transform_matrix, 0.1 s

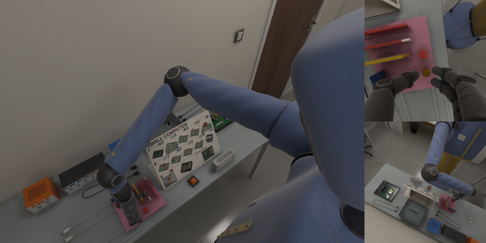R 538 182 77, 0 0 -100, -94 33 0, 28, tips 0 -26 177, 15 24 178, -15 24 178. Base. Camera 135 196 1065, 52 -42 -74, -65 -76 -3
matrix: -0.332 -0.943 -0.002 0.538 -0.943 0.332 -0.002 0.182 0.002 0.002 -1.000 0.077; gripper: 0.028; thumb: 0.000 -0.026 0.177; index: 0.015 0.024 0.178; middle: -0.015 0.024 0.178
base: 0.000 0.000 0.000

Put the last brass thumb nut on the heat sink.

matrix: -0.331 -0.944 0.000 0.538 -0.944 0.331 -0.001 0.182 0.001 0.000 -1.000 0.063; gripper: 0.027; middle: -0.015 0.025 0.178
